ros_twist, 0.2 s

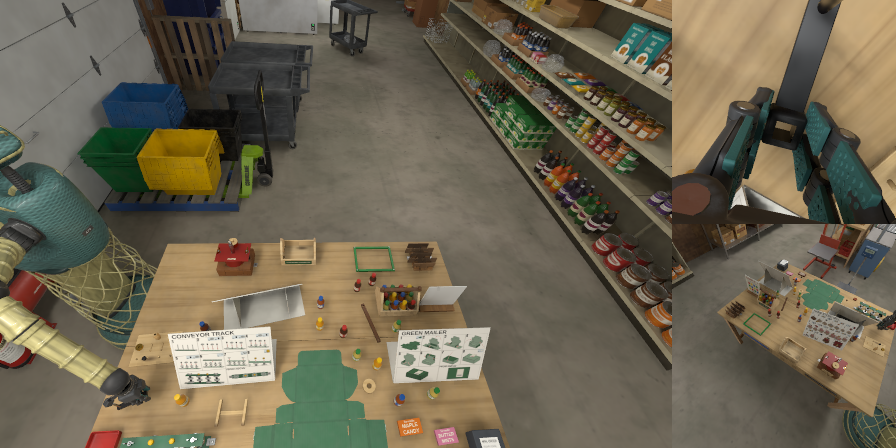R 801 -592 68, 0 0 -100, -61 79 0, 30. Base. Camera 1578 -710 1518, -9 66 -75, 98 20 6

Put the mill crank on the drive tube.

twist: {linear: {x: 0.010, y: 0.055, z: 0.267}, angular: {x: 0.04, y: 0.00, z: -0.04}}
gripper: {position: 0.017}
cmd_vel: {linear: {x: 0.000, y: 0.000}, angular: {z: 0.00}}
